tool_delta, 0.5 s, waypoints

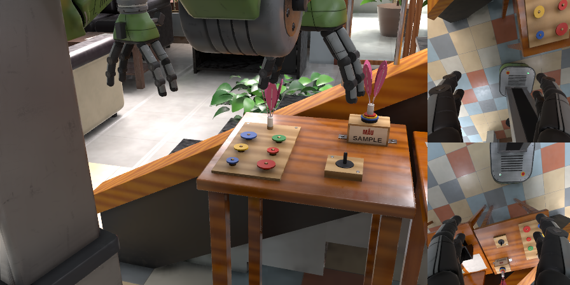R 145 223 696, 0 100 0, -83 0 56, 126, tips 18 -74 147, 18 74 147, -18 74 147, -18 -74 147. L -167 283 940, 0 100 0, 83 0 -56, 126, tips 18 74 147, 18 -74 147, -18 -74 147, -18 74 147. Base. Camera 498, -2 42 91, 100 4 0

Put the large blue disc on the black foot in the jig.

R501500499500500500500 L499500500 B536568538
